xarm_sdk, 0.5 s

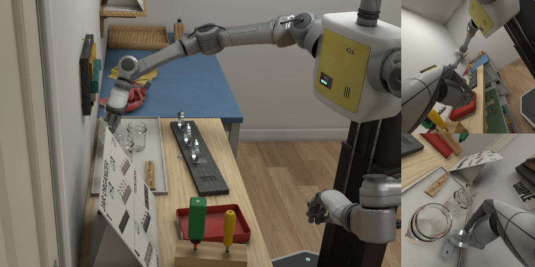R 721 -472 99, 21 -12 -97, 51 86 0, 0, tips 17 39 134, 18 62 136, 7 48 72, -11 45 63. L 431 371 193, -3 -47 -88, 6 88 -47, 0, tips 19 -53 132, 24 -61 136, 6 -49 132, -11 -55 131. Camera 1207 1177 968, -41 -79 -46, -90 43 6
right.set_servo_cartesian([721.4, -471.6, 99.3, 179.9, 13.9, 149.4])
right.set_gripper_position(0)
right.move_thumb(16.6, 38.7, 134.0)
right.move_index(17.6, 61.5, 135.7)
right.move_middle(7.3, 47.6, 71.8)
right.move_ring(-10.8, 44.6, 63.1)
left.set_servo_cartesian([431.4, 370.8, 193.3, -151.7, 0.1, 176.5])
left.set_gripper_position(0)
left.move_thumb(19.1, -53.3, 132.3)
left.move_index(24.0, -61.3, 136.2)
left.move_middle(5.6, -48.6, 132.1)
left.move_ring(-11.4, -55.1, 131.2)

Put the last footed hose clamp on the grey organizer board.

right.set_servo_cartesian([721.0, -471.2, 124.2, 179.9, 13.9, 149.4])
right.set_gripper_position(3)
right.move_thumb(19.4, 67.4, 121.4)
right.move_index(22.5, 32.9, 121.8)
right.move_middle(7.3, 48.2, 67.8)
right.move_ring(-10.8, 46.2, 60.3)
left.set_servo_cartesian([431.1, 370.9, 193.3, -151.7, 0.1, 176.5])
left.set_gripper_position(1)
left.move_thumb(21.1, -74.3, 121.3)
left.move_index(21.4, -42.3, 128.0)
left.move_middle(5.6, -46.7, 131.1)
